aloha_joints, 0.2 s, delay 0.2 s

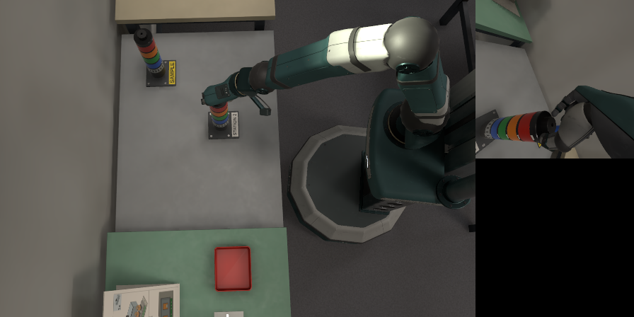R joints 3 20 120 -2 -32, 594 -37 289, 13 -33 -94, 93 37 0, 24, tips 15 19 124, 15 73 126, 6 43 74. Torso joints 709. Base. Camera 482 402 1478, 3 -22 -98, -99 -11 0
[0.059, 0.353, 2.098, -0.040, -0.558, 0.25, 0.015, 0.019, 0.124, 0.015, 0.073, 0.126, 0.006, 0.043, 0.074, 0.709, 0.000, 0.000, 0.000]

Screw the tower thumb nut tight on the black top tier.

[0.057, 0.352, 2.104, -0.053, -0.588, 0.16, 0.015, 0.025, 0.124, 0.015, 0.065, 0.126, 0.006, 0.043, 0.074, 0.709, 0.000, 0.000, 0.000]
